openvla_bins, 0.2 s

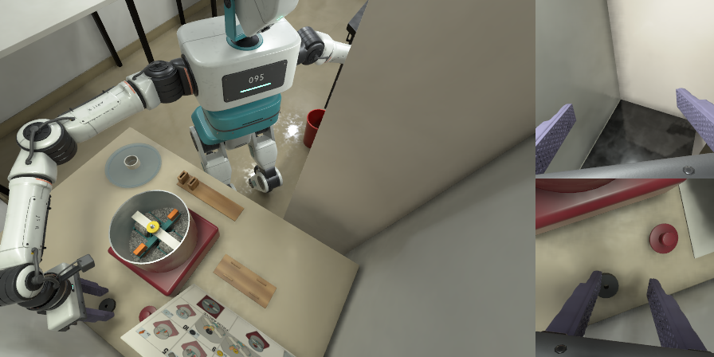R -431 331 657, 6 55 83, 53 69 -49, 58. L 426 -235 737, -12 99 3, -99 -11 -10, 128. Base. Camera 1627, 8 -49 -87

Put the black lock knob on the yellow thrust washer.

117 134 136 135 105 113 116 128 128 128 128 128 128 255 128 128 128
